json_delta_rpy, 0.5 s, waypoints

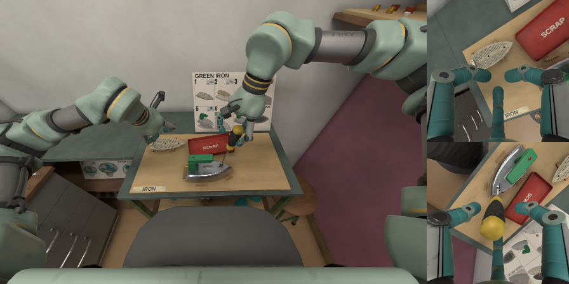R 420 -68 248, 0 18 -98, 96 26 5, 59, tips 0 -38 147, 32 19 147, -33 19 147. L 492 196 191, 51 -2 -86, 1 -100 3, 23, tips 0 20 133, 17 -10 133, -17 -10 132. Base. Camera 105 0 559, 67 0 -75, 0 -100 0

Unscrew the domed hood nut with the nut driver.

{"right": {"position": {"x": 0.1, "y": -0.1, "z": 0.0}, "rotation": {"roll": -0.1, "pitch": 0.0, "yaw": 0.0}, "grip": 0.13, "thumb": {"thumb_x": 0.0, "thumb_y": 20.6, "thumb_z": -2.9}, "index": {"index_x": -19.6, "index_y": -10.8, "index_z": -3.8}, "middle": {"middle_x": 19.9, "middle_y": -11.9, "middle_z": -3.8}}, "left": {"position": {"x": 0.0, "y": 0.2, "z": 0.0}, "grip": 0.17, "thumb": {"thumb_x": 0.0, "thumb_y": -0.1, "thumb_z": 0.2}, "index": {"index_x": -0.2, "index_y": 0.1, "index_z": -0.1}, "middle": {"middle_x": -0.1, "middle_y": -0.2, "middle_z": -0.2}}, "base": {"forward": 0.1, "left": -0.2, "turn_left": 0.0}}
